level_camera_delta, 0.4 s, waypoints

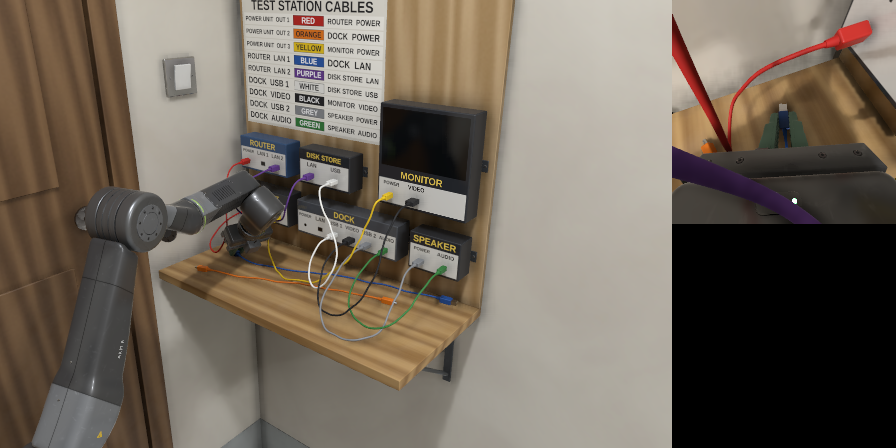R -252 609 1341, -41 71 58, 82 0 58, 14. Base. Camera 1426, 0 37 93, 100 0 0

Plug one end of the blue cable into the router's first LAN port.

R489479477501502501486 B500500500
